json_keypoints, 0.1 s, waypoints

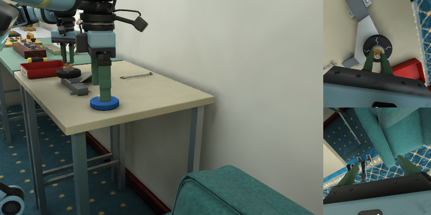R 394 -391 186, 0 0 -100, 0 -100 0, 110. L 360 300 103, 0 0 -100, -90 44 0, 20. Base. Camera 304 -1033 380, 31 88 -35, 95 -32 3
{"right": {"points": [393.5, -391.3, 306.0, 393.5, -326.3, 186.0, 393.5, -456.3, 186.0]}, "left": {"points": [360.2, 299.7, 222.5, 342.0, 309.2, 102.6, 378.1, 291.4, 102.4]}, "base": [0.0, 0.0, 0.000]}

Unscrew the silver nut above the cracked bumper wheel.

{"right": {"points": [393.5, -391.5, 305.7, 393.5, -326.5, 185.7, 393.5, -456.5, 185.7]}, "left": {"points": [360.8, 299.9, 222.4, 352.3, 318.8, 102.5, 367.8, 281.7, 102.3]}}
